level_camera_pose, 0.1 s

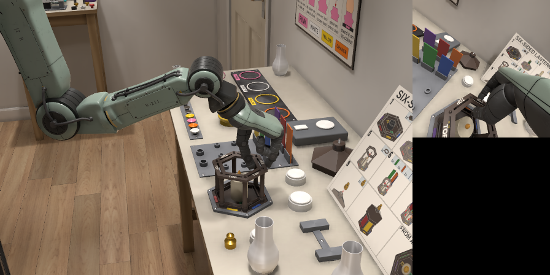R 108 608 1002, 0 100 -1, 99 0 11, 11, tips 19 34 149, 21 75 150, 8 54 76, -13 51 67. Base. Camera 1556, -2 47 88, 100 3 0
R527652500500600499599500511011t500500500i500500500m500500500r500500500 B500500500

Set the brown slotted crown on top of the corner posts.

R527652500500600499599500511018t500496500i499506500m500499504r500497507
